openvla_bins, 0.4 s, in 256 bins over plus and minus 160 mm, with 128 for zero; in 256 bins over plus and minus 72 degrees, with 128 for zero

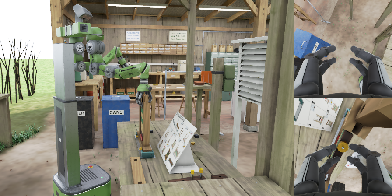R -22 45 1651, -1 98 18, -82 10 -57, 32, tips 18 -24 147, 18 24 146, -18 17 145, -18 -17 144. L -231 -317 2628, 37 73 58, 48 38 -79, 37, tips 18 27 147, 18 -26 146, -18 -26 146, -18 26 146. Base. Camera 1364, 1 -98 -18

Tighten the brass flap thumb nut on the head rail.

126 128 126 128 108 124 66 128 128 128 128 128 128 128 130 129 128 127 128 128 128 128 128 128 128 74 128 128 128 128 128 128 128 128 128 128 128 128 128 128 128
